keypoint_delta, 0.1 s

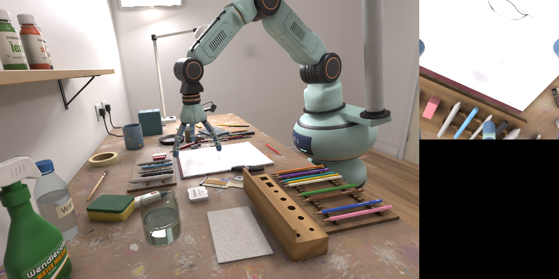R -66 262 759, 0 100 4, 19 4 -98, 142, tips 0 -82 147, 71 41 147, -71 41 147. Base. Camera 328, -2 30 95, 100 7 0

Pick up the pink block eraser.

R446505503497497504497503504 B500500500
